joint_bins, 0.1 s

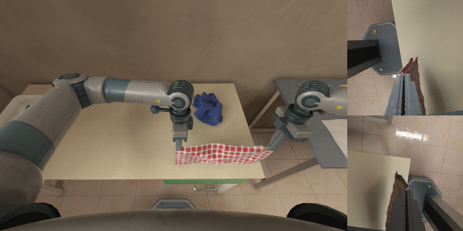R joints 84 75 -106 127 -95 80 -37, 376 -404 1043, -20 0 -98, -98 0 20, 2. L joints 69 14 -88 118 -99 94 13, 376 -21 1043, -21 0 -98, 98 0 -21, 2. Torso joints 910. Base. Head 0 55. Camera 128 -3 1624, 57 0 -82, 0 -100 0

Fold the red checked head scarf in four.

128 128 128 128 128 128 128 2 128 128 128 128 128 128 128 4 128 128 128 128 128 128
